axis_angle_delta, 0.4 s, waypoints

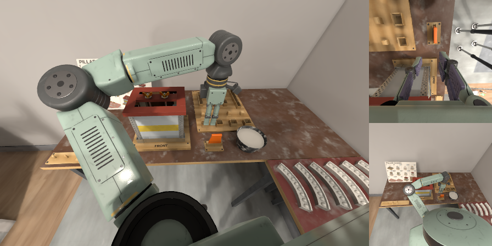R 546 -224 181, 0 1 -100, -96 29 0, 39. Base. Head -17 47. Camera 232 -24 529, 65 -20 -73, -30 -95 0

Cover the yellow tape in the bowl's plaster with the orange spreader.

position: -2.8 -4.0 -7.4; rotation: -0.20 0.08 0.98 2.3
base: 0.0 0.0 0.0
